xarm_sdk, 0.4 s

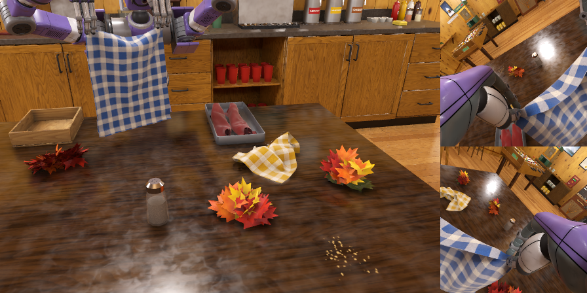R 541 -192 1127, 6 2 -100, 95 30 6, 0, tips 16 43 123, 22 56 125, 4 54 124, -12 50 121. L 477 19 1128, 5 1 -100, -100 -8 -5, 0, tips 16 -45 122, 21 -57 125, 5 -53 124, -13 -52 121. Base. Camera 1653 -156 1258, -85 28 -44, 31 95 0
right.set_servo_cartesian([541.1, -192.0, 1127.5, 176.6, 0.1, 107.6])
right.set_gripper_position(0)
right.move_thumb(15.7, 43.4, 122.5)
right.move_index(21.5, 55.7, 125.3)
right.move_middle(4.3, 53.9, 124.2)
right.move_ring(-12.4, 50.4, 121.4)
left.set_servo_cartesian([477.0, 18.8, 1128.2, -176.9, 0.4, -85.7])
left.set_gripper_position(0)
left.move_thumb(16.5, -44.6, 121.8)
left.move_index(20.7, -57.0, 124.8)
left.move_middle(4.6, -53.3, 123.6)
left.move_ring(-12.6, -51.7, 121.4)
base.move(0.0, 0.0, 0.0)

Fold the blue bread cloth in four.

right.set_servo_cartesian([538.9, -192.4, 1132.5, 176.7, 0.1, 107.6])
right.move_thumb(17.5, 59.5, 115.5)
right.move_index(20.4, 44.1, 121.0)
right.move_middle(4.7, 50.3, 122.8)
left.set_servo_cartesian([474.2, 18.5, 1133.5, -176.9, 0.4, -85.7])
left.set_gripper_position(5)
left.move_thumb(17.5, -57.4, 115.9)
left.move_index(20.1, -46.0, 120.6)
left.move_middle(4.8, -50.7, 122.4)
left.move_ring(-12.6, -51.7, 121.5)
base.move(0.1, 0.1, 0.0)
